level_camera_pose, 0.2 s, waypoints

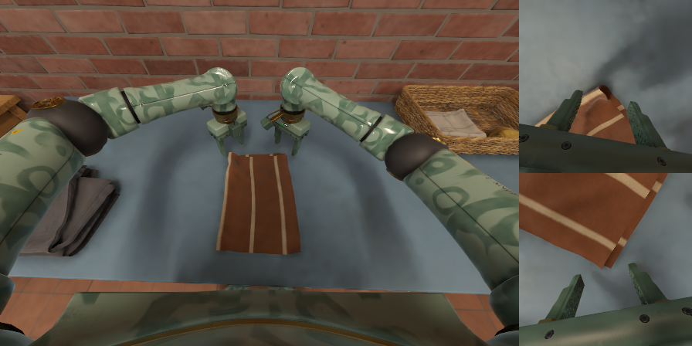R 91 441 410, 0 100 -1, -69 1 72, 66. L -93 440 407, 0 100 -1, 73 0 69, 66. Base. Head 0 56. Camera 499, 0 83 56, 100 0 0
R523610352500600499431501572066 L477610352500600499573500569066 B500500500 E500500

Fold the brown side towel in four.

R522615352 L477615351
